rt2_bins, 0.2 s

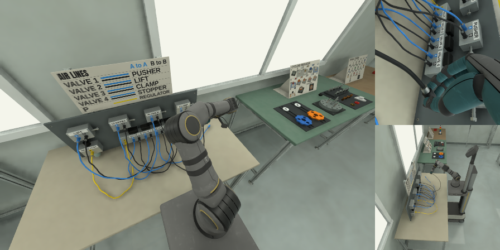R 462 -170 225, 30 -17 -94, 50 87 0, 9, tips 12 28 104, 19 50 106, 5 49 104. Base. Camera 14 127 758, 64 -28 -72, -40 -92 0

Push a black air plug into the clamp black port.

0 122 136 128 128 128 128 255 128 128 128 128 128 128 128 128 128 133 120 128
